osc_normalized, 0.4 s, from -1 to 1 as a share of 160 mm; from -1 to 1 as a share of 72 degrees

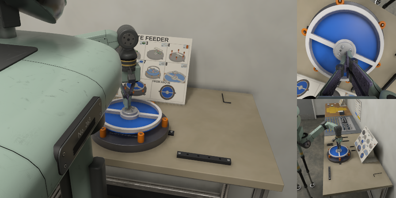R 635 -88 105, 1 -1 -100, -42 91 -1, 0. Base. Camera -261 -306 589, 88 14 -45, 17 -98 4

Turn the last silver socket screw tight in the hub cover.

[-0.002, 0.000, 0.054, 0.000, 0.003, -0.340, 1.00, 0.000, 0.000, 0.000]
